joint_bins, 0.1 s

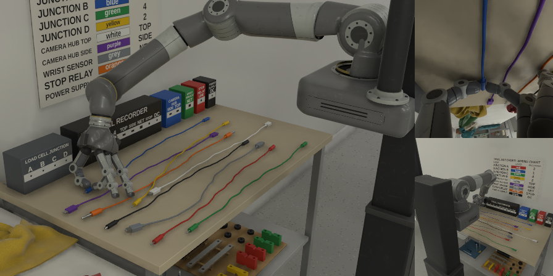R joints -3 88 44 56 -41 55 -171, 648 389 8, -16 40 -90, -99 -10 13, 8, tips 0 -18 158, 30 114 165, 0 13 159, -30 110 169. Torso joints 945. Base. Camera -387 1323 761, 52 -76 -40, -82 -58 3

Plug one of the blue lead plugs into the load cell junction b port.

128 129 128 127 128 129 127 38 128 128 127 128 131 126 128 128 128 128 129 126 128 128 128 128
